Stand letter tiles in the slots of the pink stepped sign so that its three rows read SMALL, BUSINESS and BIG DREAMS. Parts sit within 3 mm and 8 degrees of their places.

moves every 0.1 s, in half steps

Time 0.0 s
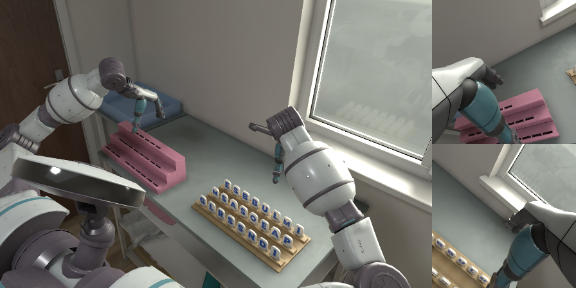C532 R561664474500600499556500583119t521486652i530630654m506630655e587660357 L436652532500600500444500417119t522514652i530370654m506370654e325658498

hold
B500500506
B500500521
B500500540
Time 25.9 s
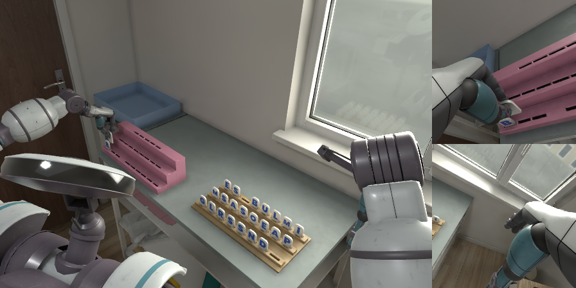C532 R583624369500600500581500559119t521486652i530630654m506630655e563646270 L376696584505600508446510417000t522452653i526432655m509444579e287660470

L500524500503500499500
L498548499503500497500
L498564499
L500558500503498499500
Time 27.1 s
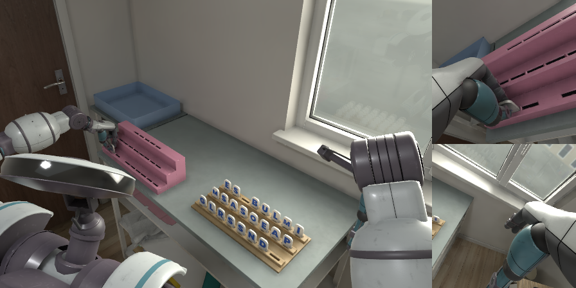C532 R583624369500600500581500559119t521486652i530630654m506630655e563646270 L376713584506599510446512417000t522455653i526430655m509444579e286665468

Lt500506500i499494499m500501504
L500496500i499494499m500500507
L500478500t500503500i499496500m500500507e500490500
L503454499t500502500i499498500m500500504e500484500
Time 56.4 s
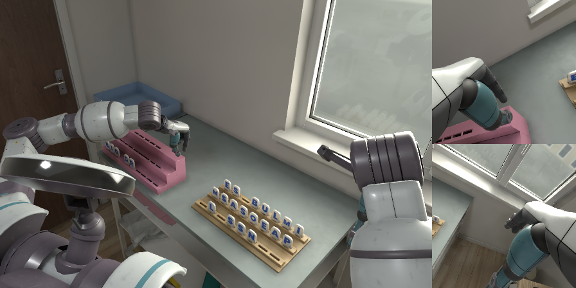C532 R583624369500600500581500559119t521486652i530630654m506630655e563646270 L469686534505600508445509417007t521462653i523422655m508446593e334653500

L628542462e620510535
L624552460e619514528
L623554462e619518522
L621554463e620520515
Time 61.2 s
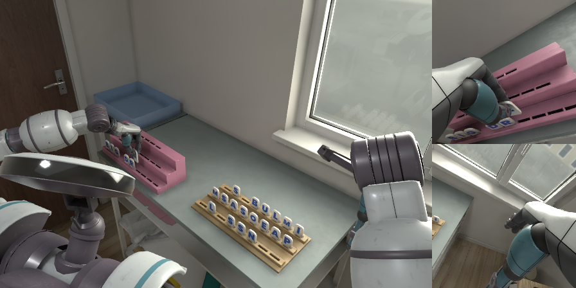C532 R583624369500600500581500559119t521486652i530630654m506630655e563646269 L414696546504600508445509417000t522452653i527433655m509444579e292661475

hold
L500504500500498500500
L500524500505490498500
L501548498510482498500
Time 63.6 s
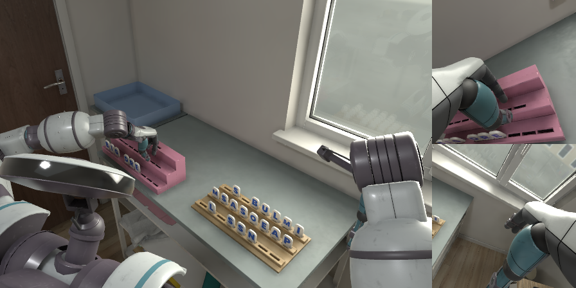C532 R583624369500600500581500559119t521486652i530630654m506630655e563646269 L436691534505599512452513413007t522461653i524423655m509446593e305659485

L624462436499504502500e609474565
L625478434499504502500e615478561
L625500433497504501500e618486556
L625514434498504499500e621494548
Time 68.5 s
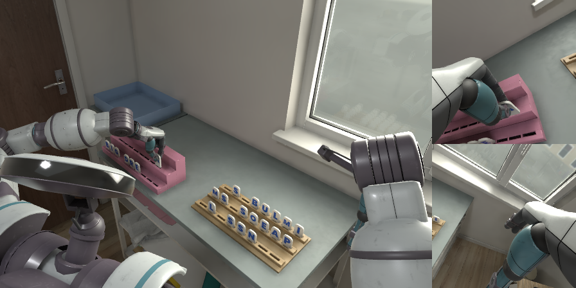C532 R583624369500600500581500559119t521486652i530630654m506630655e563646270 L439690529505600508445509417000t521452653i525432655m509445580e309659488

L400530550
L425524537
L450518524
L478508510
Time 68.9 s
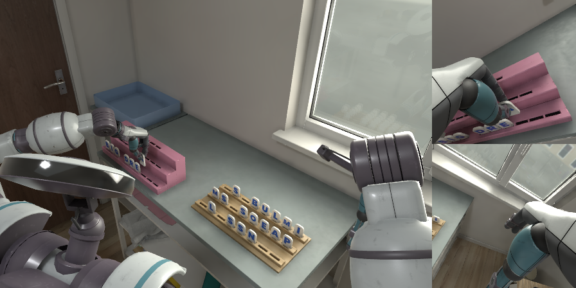C532 R582623369500600500581500559119t521486652i530630654m506630655e563646270 L423695538505600508445509417000t521452653i525432655m509445580e296662479

hold
hold
hold
L502526501503496499500t504483494m500499499e496502498
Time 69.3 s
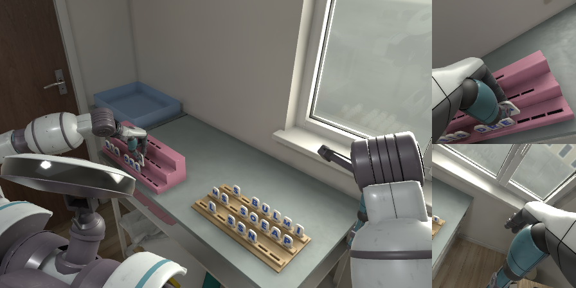C532 R583624369500600500581500559119t521486652i530630654m506630655e563646270 L422695538505600508445509417000t521452653i525432655m509445580e296663478

Re500498500 L503550499505494498500e493508497
L503562499503494497500
L500554500
L498550499
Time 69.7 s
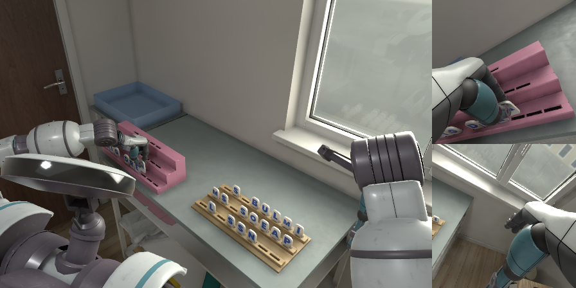C532 R583624369500600500581500559119t521486652i530630654m506630655e563646270 L422706538506599510448512415000t521452653i525432655m509444579e295665477

L500536500t503487496i502513496
L502528501t501496499i501504499
L501524498t500501500i500500499
L501516498i500500499
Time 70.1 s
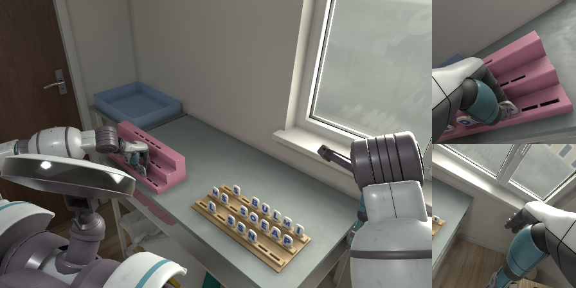C532 R583624369500600500581500559119t521486652i530630654m506630655e563646270 L422713538506599510448512415000t521453653i525431655m509444579e294667477

L500506500t500501500i500499500
Li500499500
Lt501503500i500497500
Lt501506500i499494500m500502503
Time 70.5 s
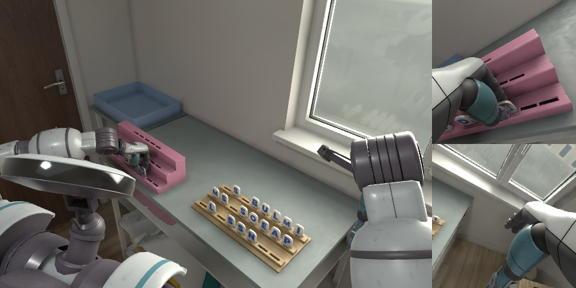C532 R583624369500600500581500559119t521486652i530630654m506630655e563646270 L422713538506599510448512415000t521455653i525429655m509444579e294668477

L500496500m500501504
L500478500t500503500m500501509
L503454499m500499506
L516430494t500502500i500498500m500500504e516474513
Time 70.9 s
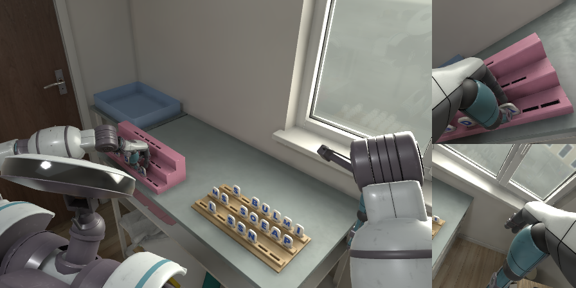C532 R583624370500600500581500559119t521486652i530630654m506630655e563646270 L422709538506599510448512415005t522460653i524424655m509445587e295667477

L536418487m500500503e530470526
L570418474e556472546
L599430463499502502500m499500503e584474563
L618442455m499500503e605470570
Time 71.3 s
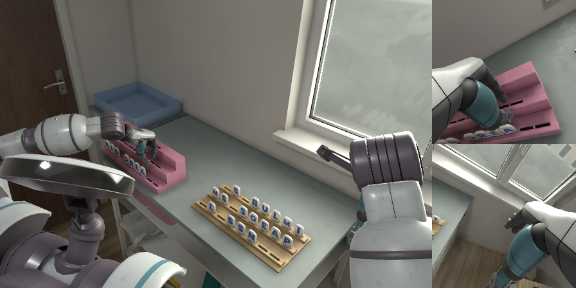C532 R582623369500600500581500559119t521486652i530630654m506630655e563646270 L435693533506599510448512415007t522462653i524422655m509446590e305661485

L623454453499502502500e615472567
L628474451499502502500m500500502e621478564
L629498449e628490558
L628524451497502501500e623498549
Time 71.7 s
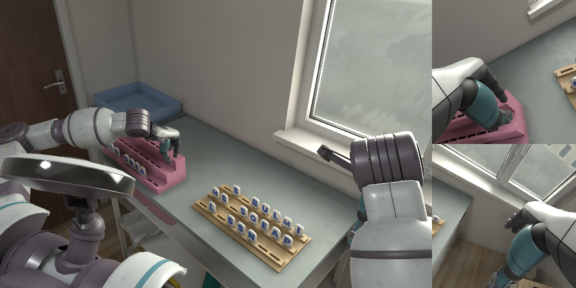C532 R583623369500600500581500559119t521486652i530630654m506630655e563646270 L461687523505599509447511416007t522462653i524422655m508446592e330656498

L625544454e624510541
L622554455500502500500e621514533
L618558454e621522527
L608554458500502500500e612522518
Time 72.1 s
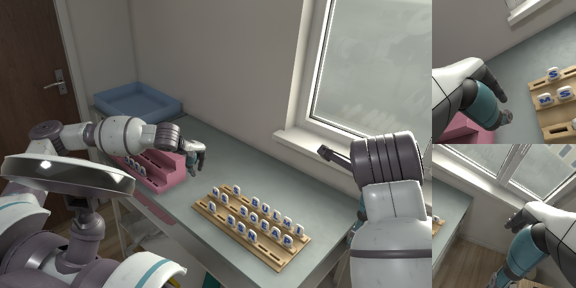C532 R583624369500600500581500559119t521486652i530630654m506630655e563646270 L486697514504600508446509416007t522462653i524422655m508446592e355659505

L596550461e597524512
L571536472e574518506
L545524482e547514503
L519512491e522508501
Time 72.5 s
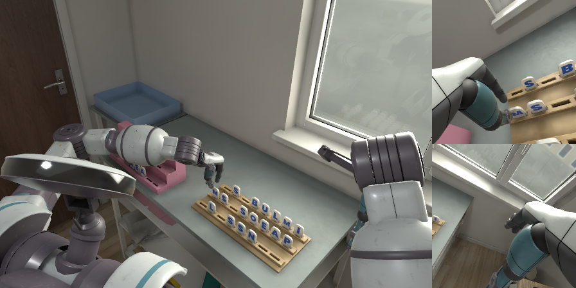C532 R583624369500600500581500559119t521486652i530630654m506630655e563646270 L501705507504600508445509417007t522462653i524422655m508446592e372663507

L505504498e504504500
Le496502500
hold
L500504500
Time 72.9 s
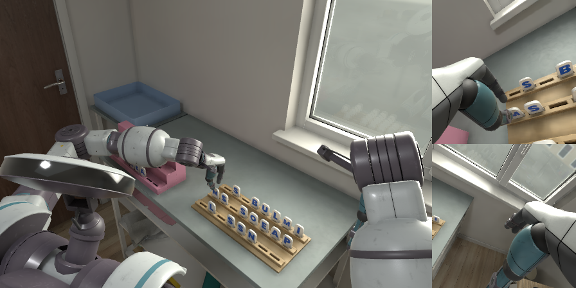C532 R583624369500600500581500559119t521486652i530630654m506630655e563646269 L502706507504600508445509417007t522462653i524422655m508446592e372663507

L500520500
L500538500501500498500t500499500i500502500
L499544502t500496500i500505500
L499538502i500505500e498516499
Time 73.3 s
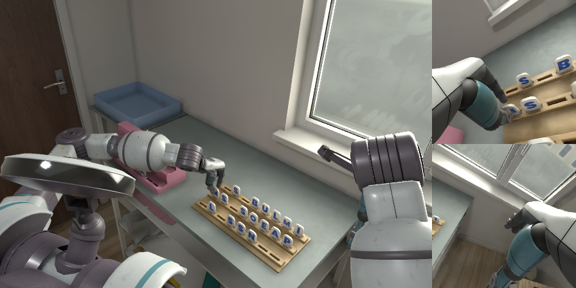C532 R583624369500600500581500559119t521486652i530630654m506630655e563646269 L502712507505600508446510417005t522460653i524424655m508446592e372667507

L500522500t500496500i501506500
Lt500496500i501506500
Lt500496500i501506500
Lt500496500i501506500
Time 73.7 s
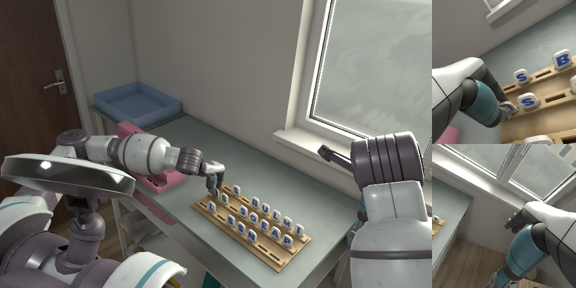C532 R583624369500600500581500559119t521486652i530630654m506630655e563646269 L502715507505599509445510417000t522456653i525431655m508446592e372668507

Lt499498500i500503500
L500496500t500495498i501507497m500500499
L500484500t501488496i502514494m500500496
L500464500t502481493i503516493
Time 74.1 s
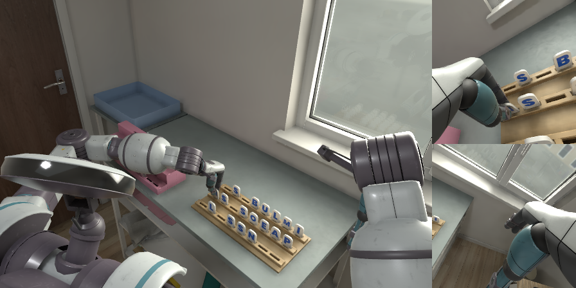C532 R583624369500600500581500559119t521486652i530630654m506630655e563646269 L502714507505600508445510417000t521456653i525435655m508445591e372667507

L497434501m500500496
L495412502t502481494i503517494m500500496e496450500
L477410507i503518493m500500496e481448498
L454420515t502483495i503519493m500500496e456458496
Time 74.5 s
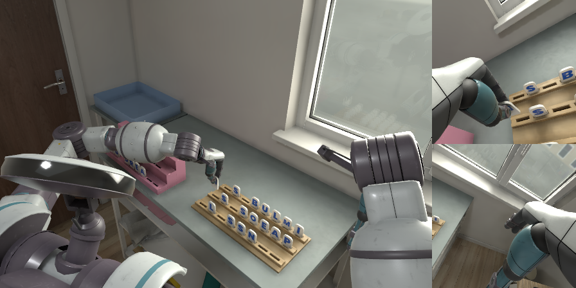C532 R583624369500600500581500559119t521486652i530630654m506630655e563646270 L500698508505599509445510417000t521453653i525433656m508445586e370659507

L419442526e418478493
L389460534t503483494m500500496e386486485
L371476542e368498477
L367480545m501500496e361498468
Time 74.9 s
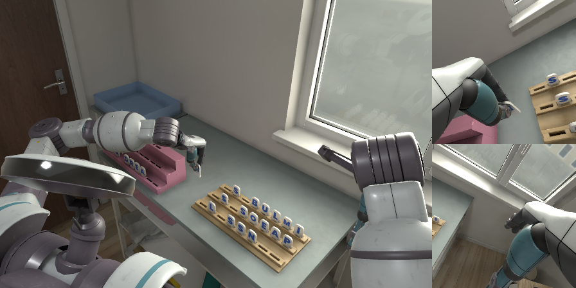C532 R583624369500600500581500559119t521486652i530630654m506630655e563646269 L484689513505599509446510417000t521453653i526433656m508445582e349656504

L368488543e364506460
L369494541m500499498e370508452
L369510541e374516445
L372524542e380518439
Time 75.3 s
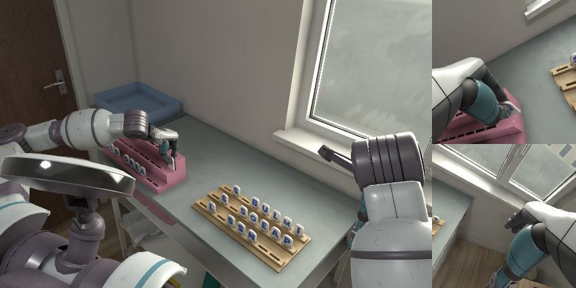C532 R583624369500600500581500559119t521486652i530630654m506630655e563646269 L457687522505599509445510417000t521453653i526433656m509445579e322658495

L383534538e394520438
L401536533e409518443
L429528523
L454518515
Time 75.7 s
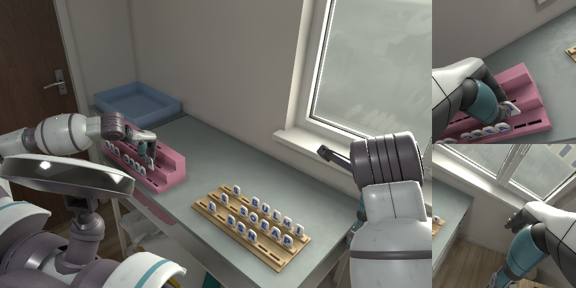C532 R582624369500600500581500559119t521486652i530630654m506630655e563647270 L432695530505599508445510417000t521453653i526433656m509444578e302661483

L478508506
L492504503
hold
hold
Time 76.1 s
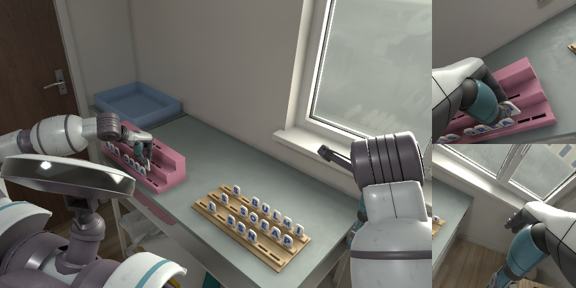C532 R583623369500600500581500559119t521486652i530630654m506630655e563646270 L429696531505600508445510417000t521453653i526433656m509444578e300662482

L503524499504494502500t504484494
L503548497506490501500
L503562497504492502500
L502558501502496501500
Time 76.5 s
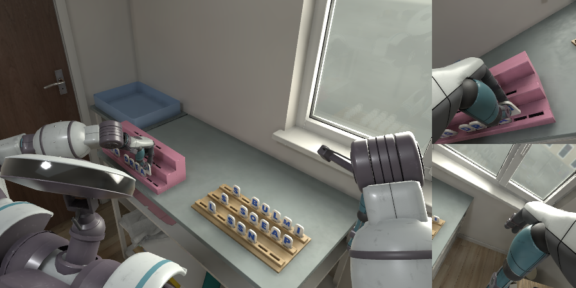C532 R583624369500600500581500559119t521486652i530630654m506630655e563646270 L430703530504599511449512415000t522453653i526433656m509444578e301665482

L502546501e496510498
L500536500t503487496i502514495
L498526499t501496499i500505499
L501524498t500501500i499500500
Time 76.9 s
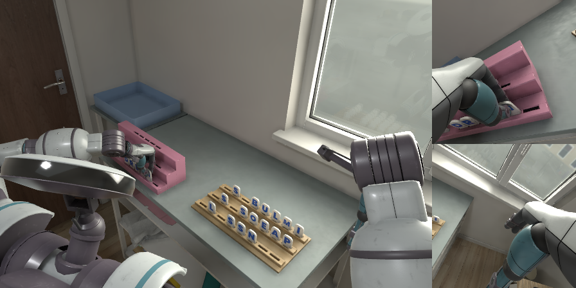C532 R583624369500600500581500559119t521486652i530630654m506630655e563646270 L430711531504599511450512414000t522453653i526432656m509444578e300667482

L500516500i500500499
Li500499500
Lt501500500i500494501
Lt501501499i500493500
